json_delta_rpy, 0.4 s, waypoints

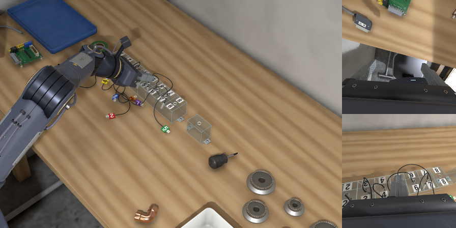R 707 -229 69, 72 -36 -59, -35 -93 13, 0. L 409 180 150, 0 0 -100, 0 -100 0, 110. Camera -227 -1017 1191, 55 41 -72, 61 -79 2

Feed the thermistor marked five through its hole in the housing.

{"right": {"grip": 0.27}, "left": {"position": {"x": 0.0, "y": 0.1, "z": 0.0}}}
